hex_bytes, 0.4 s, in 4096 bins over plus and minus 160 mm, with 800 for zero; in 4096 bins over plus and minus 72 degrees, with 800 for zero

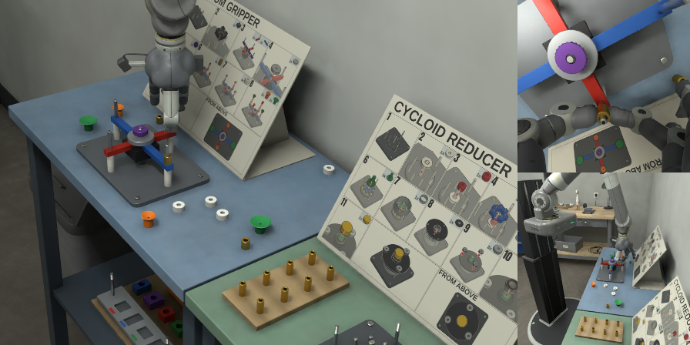R -139 878 1513, -1 100 5, -11 -5 99, 10, tips 0 -19 157, 30 95 176, 0 15 160, -30 95 176. Camera 962, 3 55 83, 100 -5 0

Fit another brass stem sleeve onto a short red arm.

8077F586A800800800FFF800800800800800800800800800800800800
